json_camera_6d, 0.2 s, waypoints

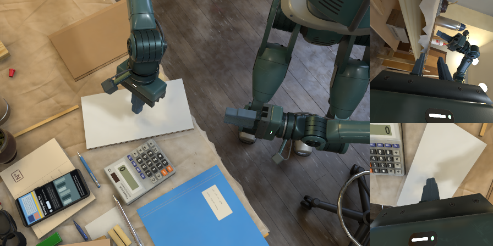R -116 -37 975, -18 56 81, -78 -58 24, 0. L 111 -18 997, -98 -18 10, -2 -41 -91, 32. Camera 911, -1 -42 -91
{"right": {"position": [-0.116, -0.037, 0.975], "rotation": [-0.604, 0.584, -0.542, -0.776, -0.584, 0.237], "gripper": 0.000}, "left": {"position": [0.111, -0.018, 0.997], "rotation": [-0.204, 0.895, -0.397, -0.016, -0.408, -0.913], "gripper": 0.032}}

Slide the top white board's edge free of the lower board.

{"right": {"position": [-0.116, -0.037, 0.976], "rotation": [-0.605, 0.581, -0.544, -0.775, -0.586, 0.236], "gripper": 0.000}, "left": {"position": [0.111, -0.019, 0.999], "rotation": [-0.212, 0.895, -0.393, -0.008, -0.404, -0.915], "gripper": 0.032}}
